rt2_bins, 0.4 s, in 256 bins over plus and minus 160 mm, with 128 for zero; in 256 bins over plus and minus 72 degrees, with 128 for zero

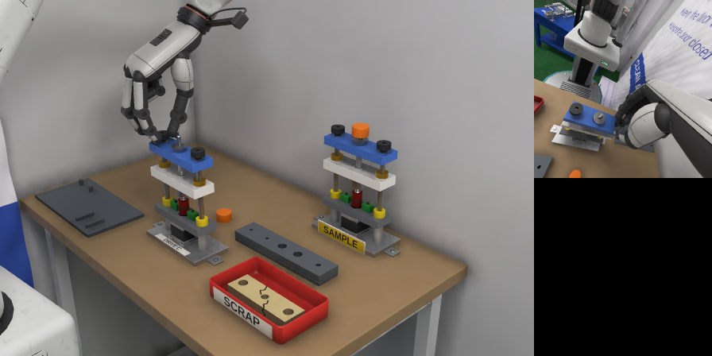R 559 152 218, -1 -1 -100, -94 34 1, 15, tips 22 50 176, 34 87 178, 8 85 177, -14 61 79, -31 59 72. Base. Camera -166 -754 651, 67 61 -42, 66 -75 -1

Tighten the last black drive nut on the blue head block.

0 128 128 128 128 129 126 216 128 124 129 128 132 128 128 132 128 128 128 128 128 128 128 128 128 128
